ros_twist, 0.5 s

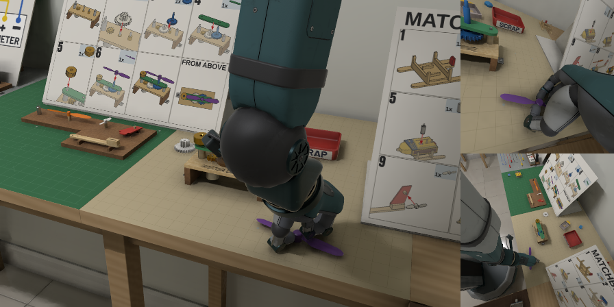R 459 -125 -7, 14 19 -97, 78 -62 0, 4, tips 18 33 104, 19 60 104, 6 44 70. Base. Camera -12 -189 364, 84 28 -46, 33 -94 2

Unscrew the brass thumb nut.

twist: {linear: {x: 0.003, y: 0.005, z: 0.091}, angular: {x: 0.00, y: 0.00, z: 0.02}}
gripper: {position: 0.019}
thumb: {thumb_x: -0.003, thumb_y: -0.021, thumb_z: 0.006}
index: {index_x: -0.004, index_y: 0.021, index_z: 0.008}
middle: {middle_x: 0.000, middle_y: 0.000, middle_z: 0.010}
cmd_vel: {linear: {x: 0.000, y: 0.000}, angular: {z: 0.000}}
